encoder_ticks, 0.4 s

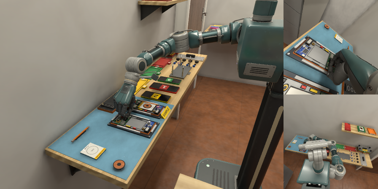R joints 79 -8 -94 61 91 -47 -16, 518 298 820, 1 -1 -100, 14 99 0, 0, tips 18 39 107, 19 52 108, 7 43 75, -10 41 66, -21 39 60. Torso joints 624. Base. Camera 203 965 1325, 31 -82 -48, -94 -35 0
2948,1958,980,2746,3080,1515,1865,0,18,39,107,19,52,108,7,43,75,-10,41,66,-21,39,60,624,0,0,2048

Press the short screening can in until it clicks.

2939,1956,978,2737,3078,1519,1858,0,18,42,105,20,48,106,7,43,72,-10,41,63,-21,39,58,624,0,0,2048
